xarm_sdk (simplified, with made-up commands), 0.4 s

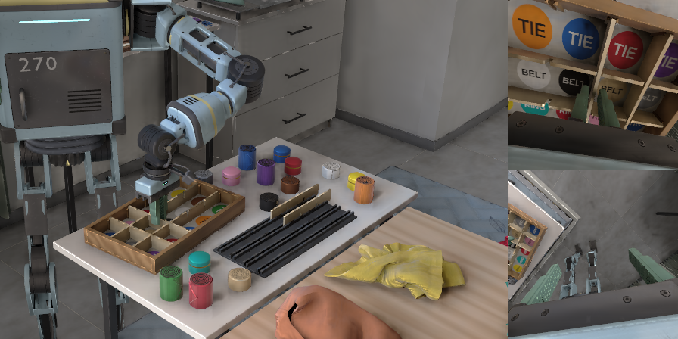R 385 -197 371, 0 0 -100, 0 -100 0, 110. L 420 208 44, 0 0 -100, 66 -75 0, 16. Base. Camera 2035 0 1025, -86 24 -46, 25 97 3
right.set_servo_cartesian([385.3, -196.9, 370.8, 179.9, -0.1, 0.1])
right.set_gripper_position(850)
left.set_servo_cartesian([419.9, 208.0, 44.2, 180.0, 0.0, 41.3])
left.set_gripper_position(120)
base.move(0.0, 0.0, 0.0)

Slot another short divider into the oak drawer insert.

right.set_servo_cartesian([385.3, -197.1, 371.0, 179.9, -0.1, 0.1])
left.set_servo_cartesian([413.0, 252.0, 74.6, 179.9, 0.0, 51.6])
left.set_gripper_position(166)
base.move(0.0, -0.1, 0.0)
